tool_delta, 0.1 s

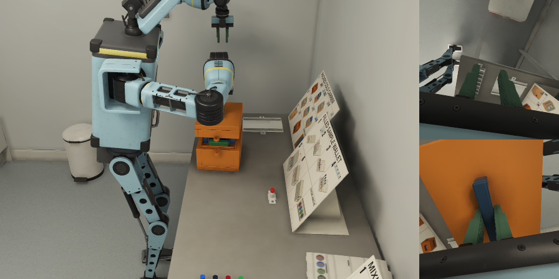R 27 793 1577, 1 100 1, -99 1 13, 17. L 54 679 2132, 1 100 0, 100 -1 -1, 32. Base. Camera 1036, -1 51 86, 100 2 0

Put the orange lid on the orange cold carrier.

R501501499500500500483 L500500500 B500500500
